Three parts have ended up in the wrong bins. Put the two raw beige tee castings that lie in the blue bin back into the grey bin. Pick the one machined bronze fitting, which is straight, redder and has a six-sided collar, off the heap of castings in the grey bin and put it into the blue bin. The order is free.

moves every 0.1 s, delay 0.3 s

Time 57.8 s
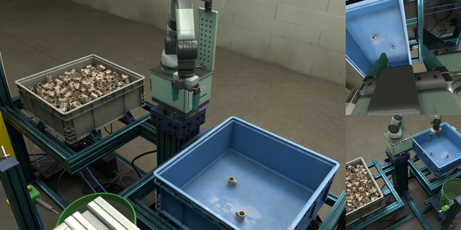C533 R514675539500600500426500567094e508564602

hold
R505508501500502500500
R512520502500505500500
R519531504500508500500
R524540505500510500460
R526544506500512500500
R527545506500513500500
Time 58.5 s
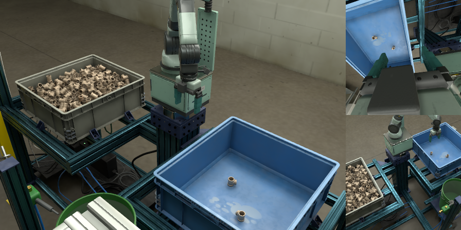C533 R519683540500600500431500572094e511567597

R526543505500513500500
R527544506500514500500
R526544505499514500500
R527545505499515499500
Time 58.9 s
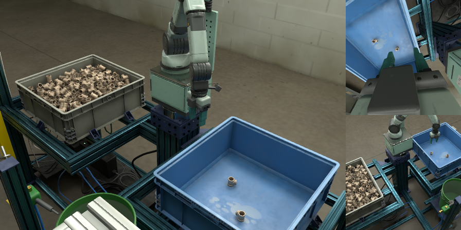C533 R530703542500600501446499584054e521576585

R527543505500515499500
R527544506500515500500
R527545506500514500500
R526544506499514500500
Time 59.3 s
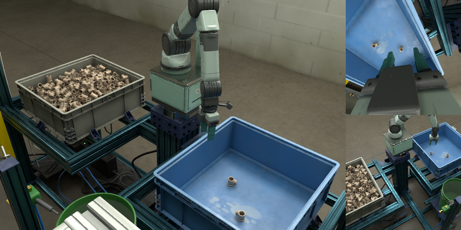C533 R542722544500600501466500594054e533589576

R527545506499514500500
R527544505500513499500
R528545505500513499500
R526543505499512500500
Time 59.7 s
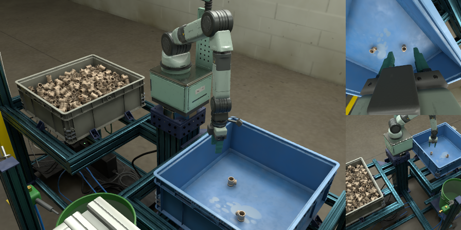C533 R554742546499600500488500599054e547606570

R526544506500509500500
R525542505500506499500
R522540505
R517534503
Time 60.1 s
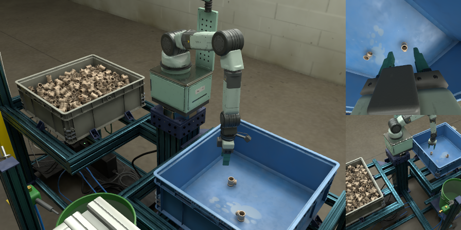C533 R565762549500600500505500600054e558624569

R512528502
R507521502
R503514501
R501505500
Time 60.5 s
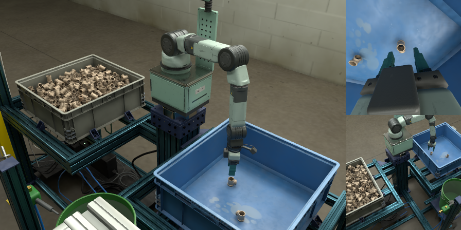C533 R573777550500600500508499600054e564640571

hold
hold
R499501499
R498509495500501500500
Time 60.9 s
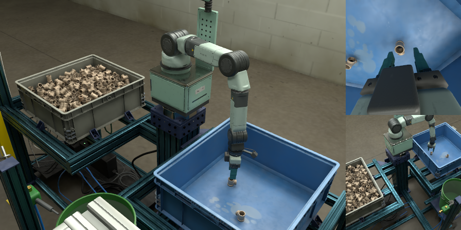C533 R574781550500600500508500600054e565644571

R496518491500502500500
R496522493
R498521497
R500517499
R500513500
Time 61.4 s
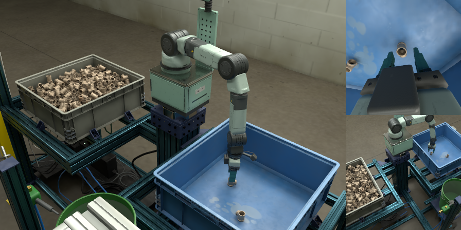C533 R573786548500600500510499600054e563651570

R500506500
R500502500
hold
R500500500500500500460
